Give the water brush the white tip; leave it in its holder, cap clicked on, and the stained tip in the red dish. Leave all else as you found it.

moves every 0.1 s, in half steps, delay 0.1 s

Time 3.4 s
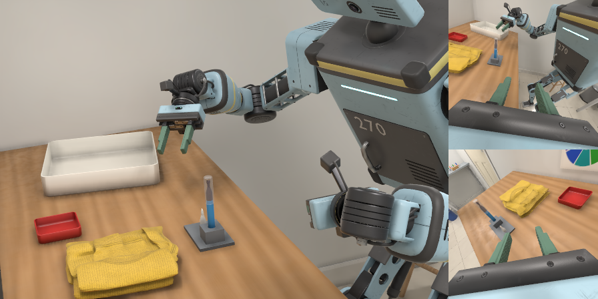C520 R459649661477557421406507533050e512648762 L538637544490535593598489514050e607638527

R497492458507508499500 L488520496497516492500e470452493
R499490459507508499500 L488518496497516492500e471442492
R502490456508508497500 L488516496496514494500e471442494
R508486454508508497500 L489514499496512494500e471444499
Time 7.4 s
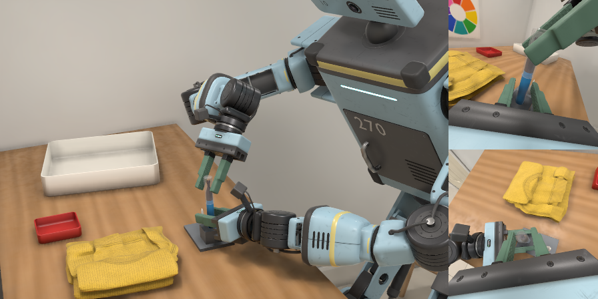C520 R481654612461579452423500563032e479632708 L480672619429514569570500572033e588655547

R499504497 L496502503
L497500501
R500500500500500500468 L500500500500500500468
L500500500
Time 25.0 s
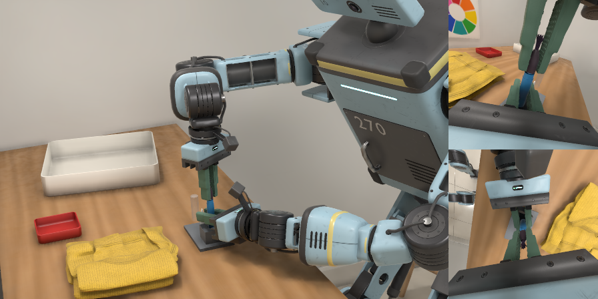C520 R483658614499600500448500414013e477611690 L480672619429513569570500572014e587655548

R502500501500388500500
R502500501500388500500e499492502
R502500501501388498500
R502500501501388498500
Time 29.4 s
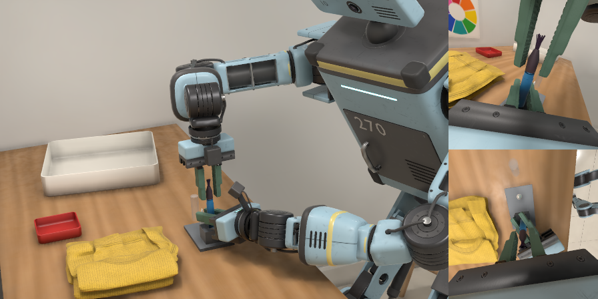C520 R484657614500600500591500541024e477613690 L480672619429514569570500572014e587655548

hold
hold
hold
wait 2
R500500500501454498500e500492500
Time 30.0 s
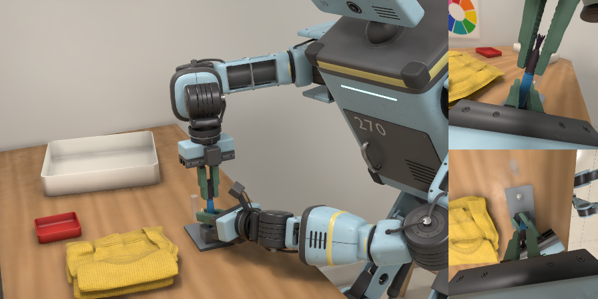C520 R483657614500600500591500541013e477613690 L480672619429514569570500572014e587655548

R500500500501408498500
R500500500500390500500
R502500501500388500500
R500500500500388500500
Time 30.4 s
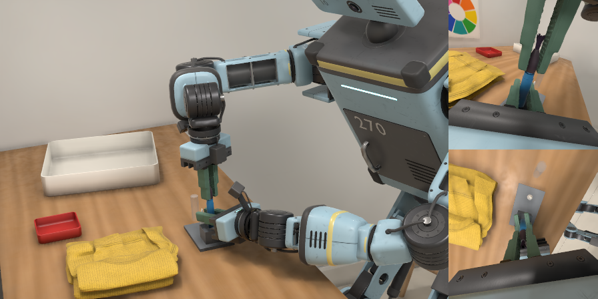C520 R483657614500600500558500582013e477612690 L480672619429514569570500572014e587655548

R500500500500388500500
R500500500500388500500
R500500500500390500500
R500500500498388499500e499492502
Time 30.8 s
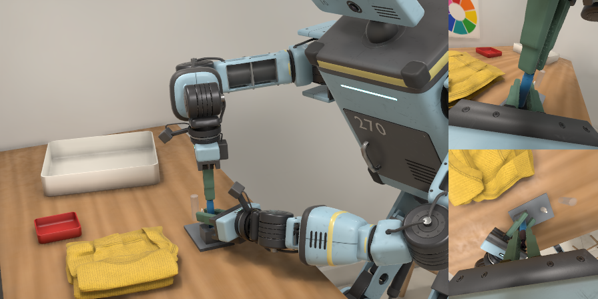C520 R483657614500600500479500598013e477612690 L480672619429514569570500572014e587655548

R500500500498388499500
R500500500500388500500
R501500498500388500500
R501500498500388500500
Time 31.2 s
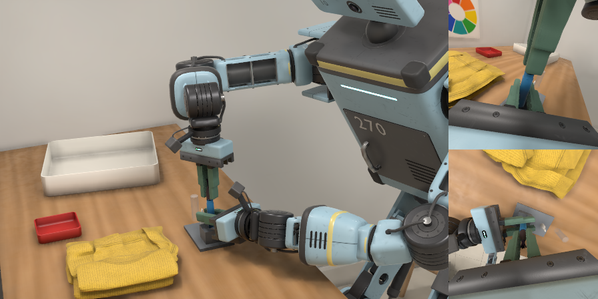C520 R483657614500600500414500550013e477611690 L480672619429514569570500572014e587655548

R500500500498388499500
R500500500498386499500
R500500500500386500500
R501500498500388500500
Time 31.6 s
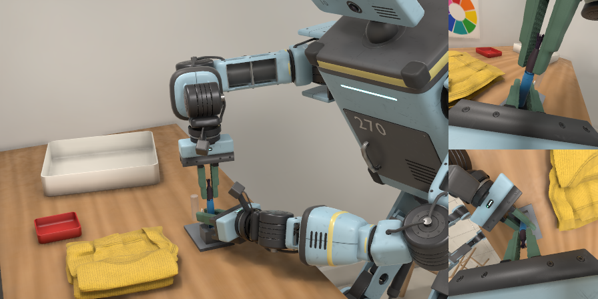C520 R483657614500600500408500460013e477611690 L480672619429514569570500572014e587655548

R501500498501388498500e500492500
R500500500501388498500
R502500501498388499500
R502500501498388499500
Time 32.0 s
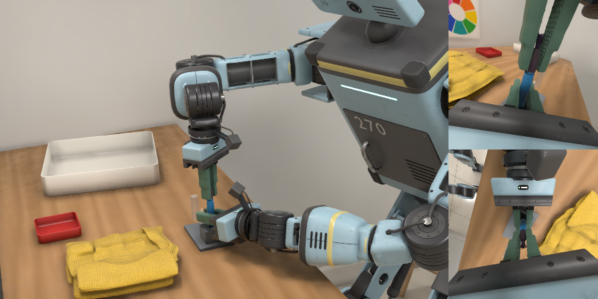C520 R483657614500600500467500405013e477610690 L480672619429514569570500572014e587655548

R502500501501388498500
R503500499501388498500
R503500499500388500500
R502500501500388500500
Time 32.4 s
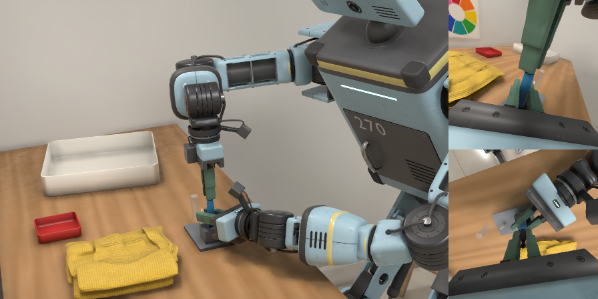C520 R483657614500600500538500408013e477610690 L480672619429514569570500572014e587655548

R502500501501388498500
R502500501501386498500e500494500
R502500501501394498511
R502500501500434500500
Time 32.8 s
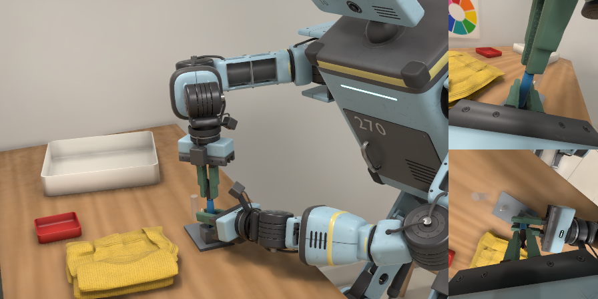C520 R483657614500600500594500466013e477610690 L480672619429514569570500572014e587655548

R500500500500476500500
hold
R500500500500508500500
R500500500500546500500
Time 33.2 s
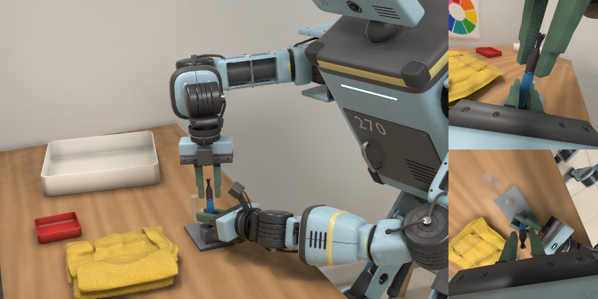C520 R484657614500600500600500495024e477610690 L479672619429514569570500572014e587655548

R500500500500588500500
R500500500500608500500
R500500500500612500500
R500500500500612500500e500496500
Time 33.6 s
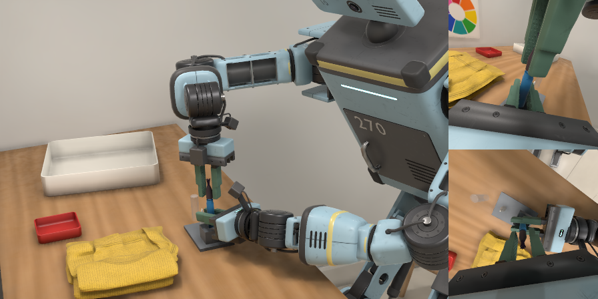C520 R484657614500600500583500445024e477610690 L479672619429514569570500572014e587655548

R500500500500614500500
R500500500500612500500
R500500500500610500500
R500500500500612500500
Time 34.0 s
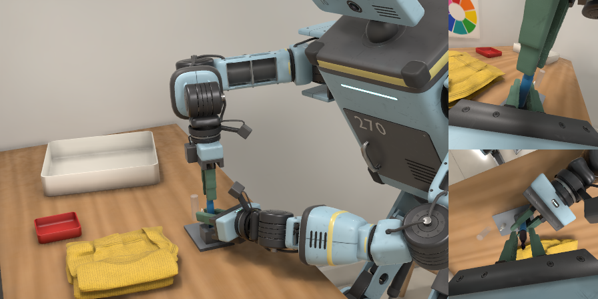C520 R484657614500600500505500400024e477610690 L480672619429514569570500572014e587655548

R500500500500612500500
R500500500500610500500e499496502
R500500500500612500500
R500500500500612500500
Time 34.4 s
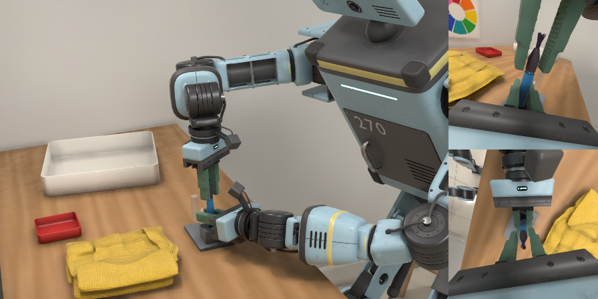C520 R484657614500600500430500429024e477610690 L479672619429514569570500572014e587655548

R500500500500612500500
R500500500500612500500
R500500500500612500500
R500500500500612500500
